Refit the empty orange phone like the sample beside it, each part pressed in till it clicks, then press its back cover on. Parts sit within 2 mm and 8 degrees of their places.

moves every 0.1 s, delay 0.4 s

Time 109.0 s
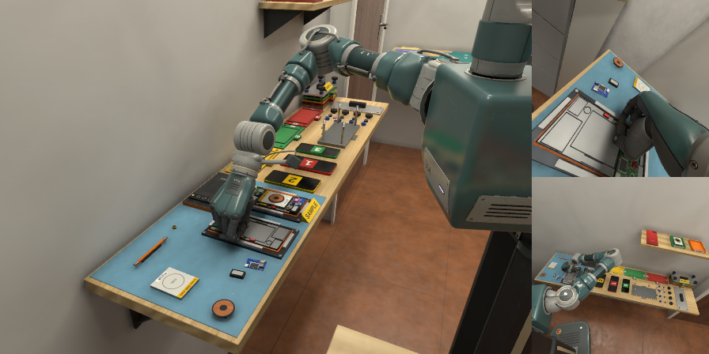C529 R483632416498600498455498411000t518539604i520550604m506544564r490542557l478542552e532548500

R502502499i505479482
R501504502t505525481i506478481
R501514502
R502523501t504524481i505479482
R502525502t505525481i506478481e497516499
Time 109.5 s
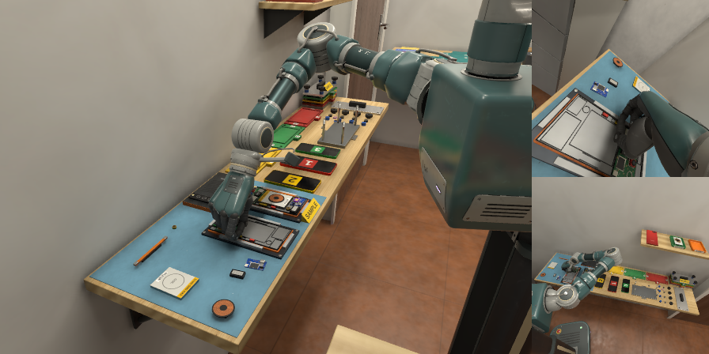C529 R483631417500600500456500410000t517541606i520550607m506545563r490543556l478542551e532546499

Ri505478483
Rt504526483
hold
R503521502t504525483i505479484
R503508501t503519489i503485490m500500502r500499501l501499501
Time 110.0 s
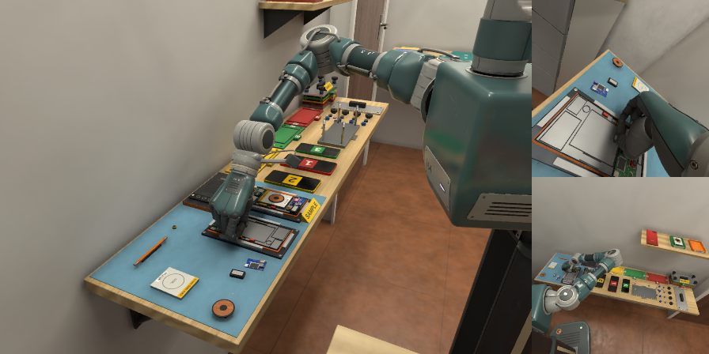C529 R483632417498600498456497410000t518540604i520550605m506545563r490543556l478542551e533548500

R503495500t501506498i500498499m500499504r500499503l501499502
R503492499t500496502i499508502m500499509r500498508l501498507
Rt500494502i499509502m500499505r500498507
Rt500494501m500500503r500499505
Rm500500502r500499503l500500502
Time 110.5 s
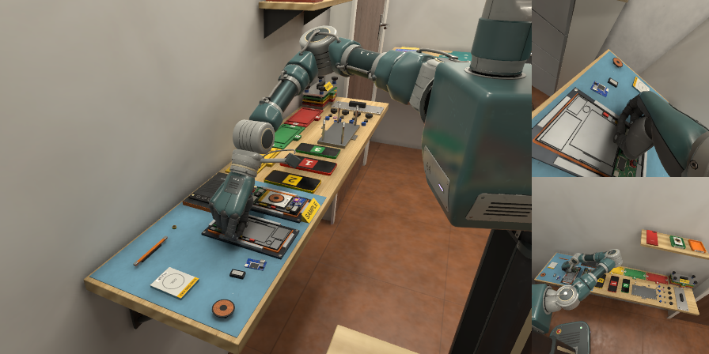C529 R483632417499600499456499410000t518541605i520550606m506545564r490543557l478541552e533548500

R500498499t500499500
R500492498m500500502
R501484498500501500500m500500502l500499501
R502477497e504488501
R502475497m500500502
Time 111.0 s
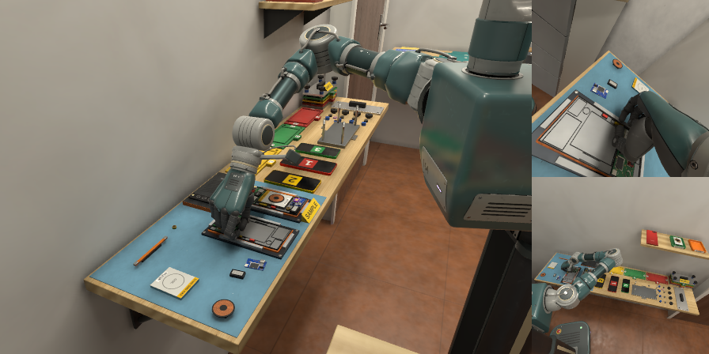C529 R483630417500600500456500410001t517535606i519559608m506544571r490540565l479540559e534547500

R501483497
hold
hold
hold
R500512498501499500500
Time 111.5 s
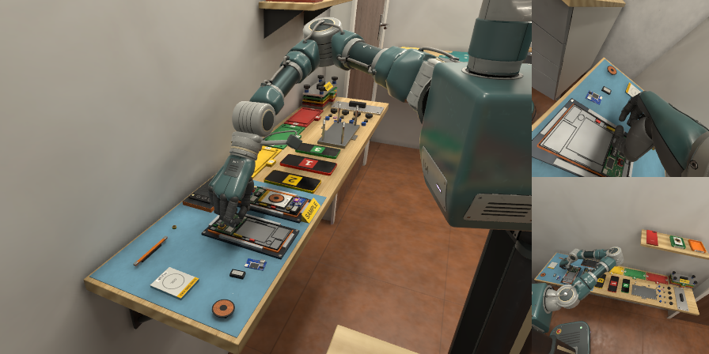C529 R483620416500600500455500411001t518535606i519559608m506544574r490540566l478539560e535543501

R499523498501498500500
R499528498500498499500
R500524499
R501517499
R501509499
R501504499
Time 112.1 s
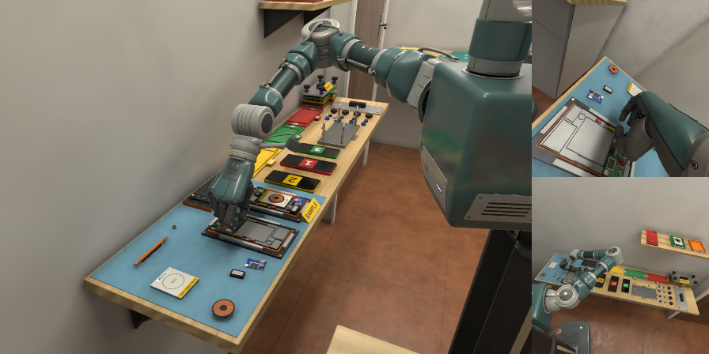C529 R483624416500600501456501410001t518535606i519559608m506544574r490540566l478539560e534544500

hold
Ri499500500
hold
Rt500502500i500498500
Rt500504500i500496501
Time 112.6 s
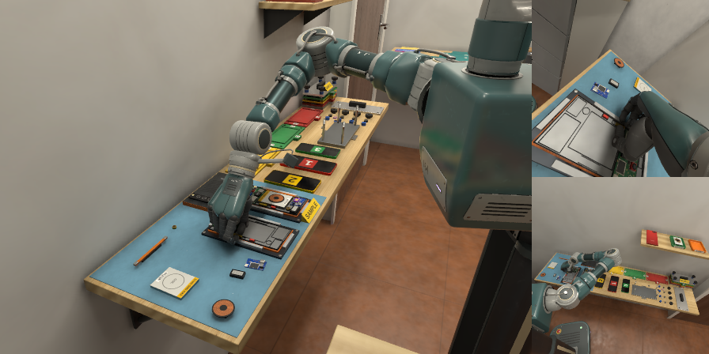C529 R483632416501600500457500410001t518535606i519559608m506544574r490540566l478539560e532548499

Rt500504500
Rt500499500i501496501
Rt500500499i500499500
Rt500502498i500497498m500500499r500501499l500501499
Rt501506497i501495497m500500497r500500497l501500497
Rt501507497i501494497l501501497
Rt501505498m500500497r500500497
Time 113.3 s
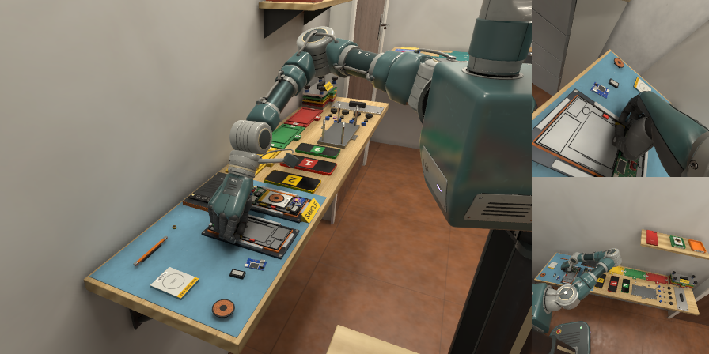C529 R483632416501600500457500410000t518536607i518556608m506544574r490540566l478539560e532548499

Rm500500497r500500497l501500497
R501499499m500500497r500500497l500500498
R501494499m500500497r500500497l500500498
R501490499m500500497r500500497l500500498e502493501
R501491499
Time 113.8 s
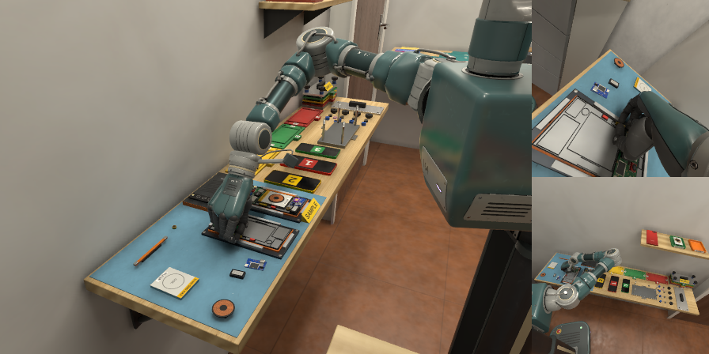C529 R483632416501600500457500410000t518538606i519554607m507544571r490540563l479540557e532548499

Rm500500497r500501498l500501498
hold
Rm500500497r499501499
R501499499
R503498498500502501500t500504498m500501498r499501499l500501499
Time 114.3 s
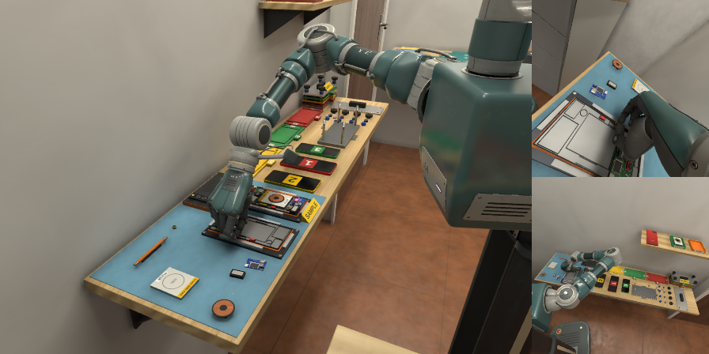C529 R483629416501600500457501410000t518538606i519554608m507544567r491540559l479540553e532546499

R504498498500504501500
R504498497500505501500
R503499497500504501500r500502499
R503499498500503500500
hold
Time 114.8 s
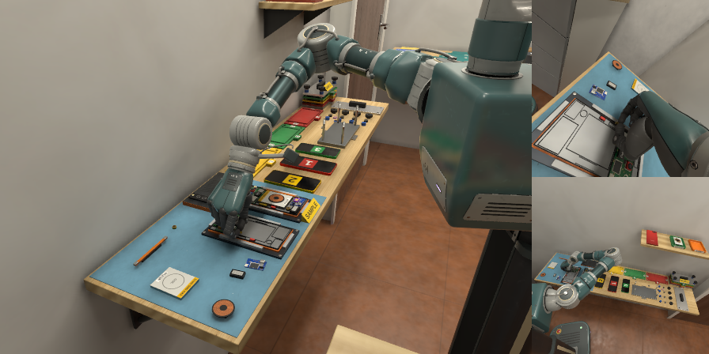C529 R483629416500600500456500410000t518538606i519554608m507544563r490541557l478541552e532546500

hold
hold
R501505499500499500500
R501509499
R501510499
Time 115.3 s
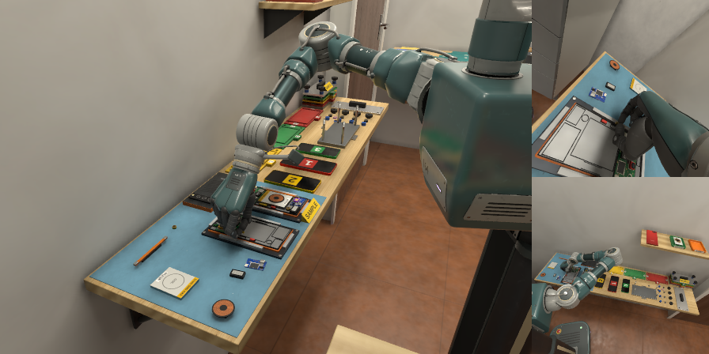C529 R484628415500600500451500413000t518538606i519554608m507545563r490543556l478542551e533545500

R501508499
hold
hold
R501502500501500500500t500503499i501496498
R501501500t500501499i500499499
Rt500499500i500501500
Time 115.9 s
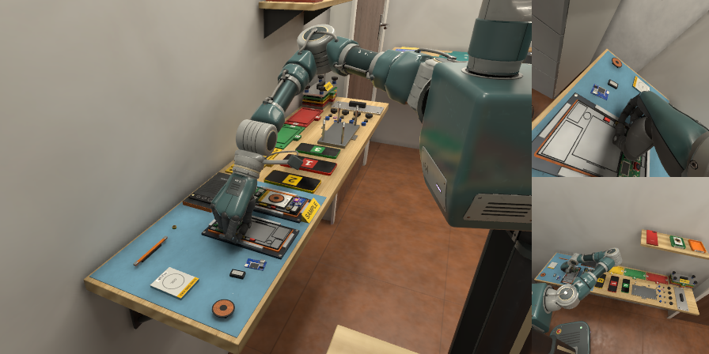C529 R484632415500600500451500413000t518538606i519554607m507545563r490543556l478542551e532547500

R502500500t500498500
R502497500i500502500
R502495500t500499500
R501495499t500501500i500502500m500500501r500499501l500500501
Rt500501500m500499505r500498503
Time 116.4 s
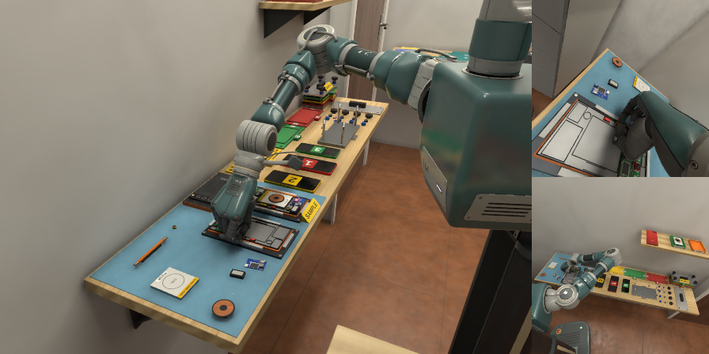C529 R484632415500600500451500413000t518538605i519554607m507545563r490543556l478542551e532547499

Rt500500501m500499506l501498505
Rm500500506r500499506l500499503
Rt500502501i500498501m499500508r500499508l501498507
R500500501t500504500i500496501
R500500503t499505500i500496500
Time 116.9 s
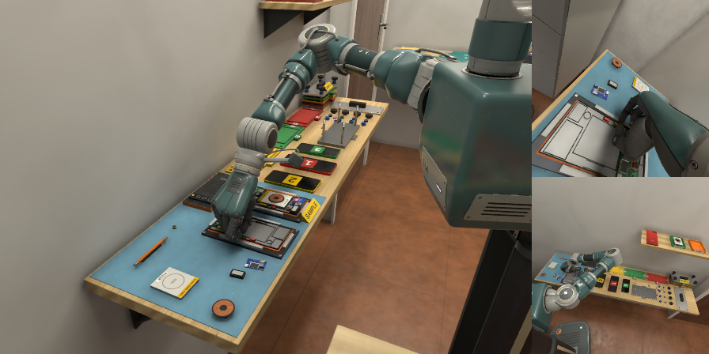C529 R484631416500600500451500413000t518537606i519557607m507545564r490542557l478542552e533547500

R500500503i500495500m500500501
R500500503t500499499i500499499
R499501501t501506496i501492496m500500499r500500498l500500499
R498504500t501503498i501496498m500500497r500500497l501500497
R501504498t502511494i503489493m500500497r500500497
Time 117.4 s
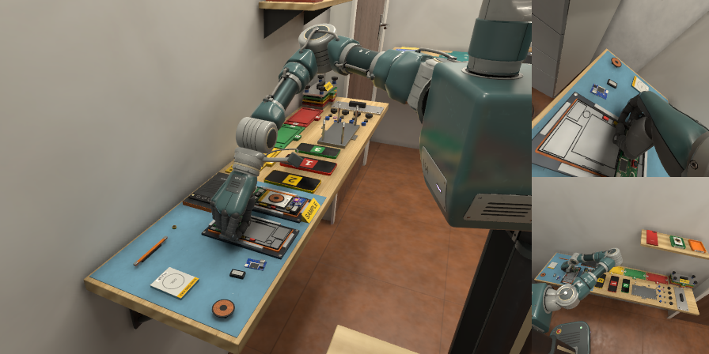C529 R484631416500600501451500413000t518540606i519554608m506544574r490540566l479539560e533547500

R504506500t501508496i501493496m500500497r500500497l501501497e500500500
R504513501t500503499i500498499m500500497r500500497l501500497
R503521501t501506497i501495498m500500497r500500497
R503521501t502515492i503487493m500500497r500500497l500500498
R503520502t504523486i505480487m500500497
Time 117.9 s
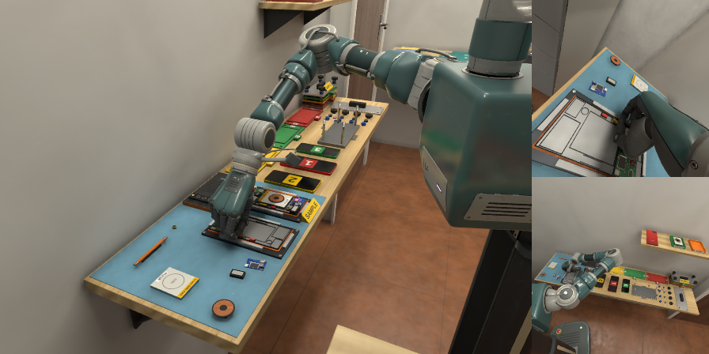C529 R483631417500600500451500413000t518541606i519551607m506544572r490540564l479539557e533547500

Rt504524485i505479487m500500497r500501498l500501498
Rm500500497r500501498
R504517502r500501498l500501498
R504506501m500501498r500501498
R503494500l500501499
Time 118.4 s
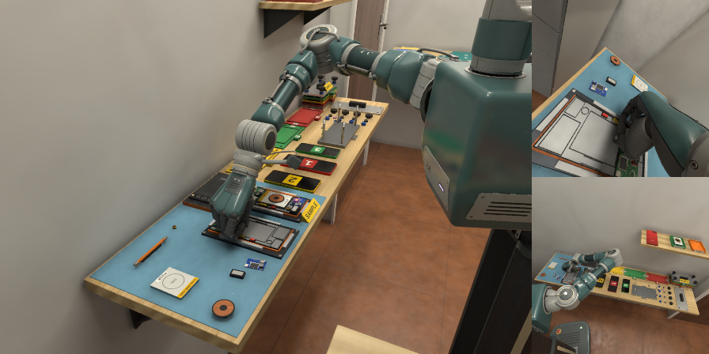C529 R483632417498600499451498413000t518540603i520552604m506544567r490540560l479539554e533548500

R503490500t504524484i505479485r499501499l500501499
R502488499t504524481i505479482r499501499
R503483499t505525480i506478481m500500499e504491501
R502483498r500501499e505490503
R501490499e503495502
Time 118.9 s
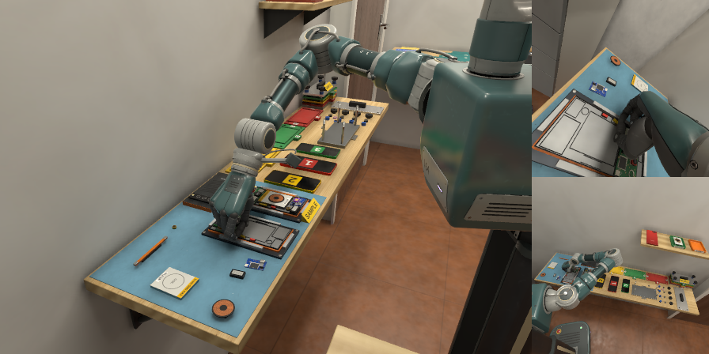C529 R483631417500600500451500413000t518541605i519551606m506545563r490541557l479541552e533547500

Re501499501
Ri506477481
Rt504522482i505480483m500501499r500501498l500501499
Rt503518486i504484487m500501498l500501498
Rt502512491i503489492m500501497r500501498
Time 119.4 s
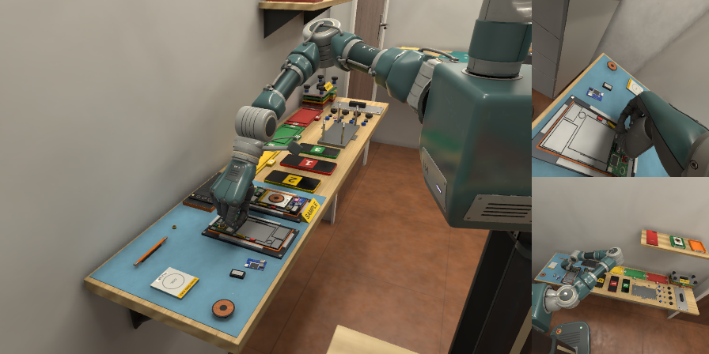C529 R484624417500600500451500413000t517542606i519551607m506545562r490543556l478542551e535544501

Rt501509493i502492494r500501498l500501498
R501498498500502500500t502507494i502494495l500500499
R502494497500505500500t501502497i501500498m500499504r500498502l500500502
R503490496500508500500t500494500i499507501m500498511r500496506l502496506
R503489495500510500500t499490501i496512502m500498513r500497512l502496511
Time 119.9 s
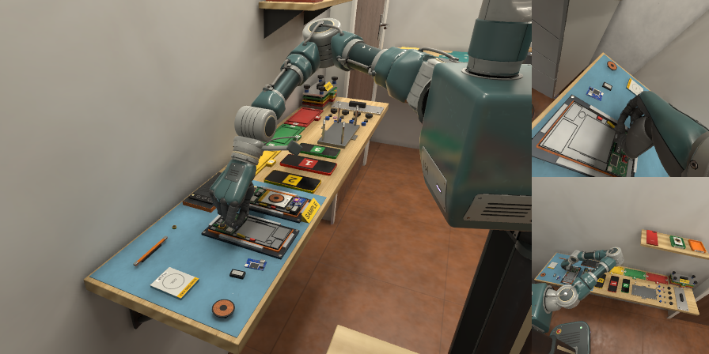C529 R483625417500600500451500413000t517542606i519551607m506546560r490543554l478543549e535543501

R502491495500509500500l501497509
R501495497500505500500t500495501i499505501m500500505
R501498498t500499500i499500500
Rt500501500i500499500r500500501
R501499499500500501500i500498500
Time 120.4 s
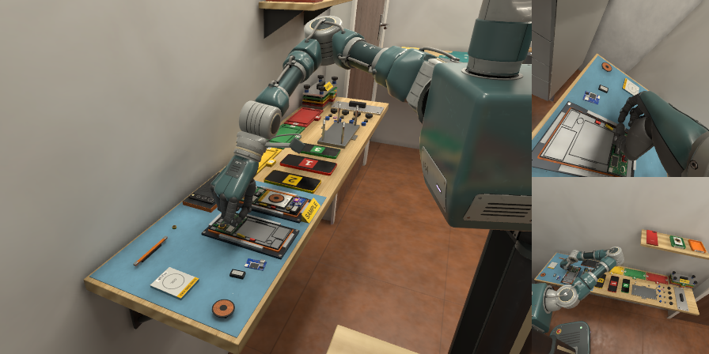C529 R484621416500600500443500418000t518537605i520557607m506544569r490540560l479539554e536542501

hold
R501500499t500501500
hold
hold
R501512499500501499500t500501501
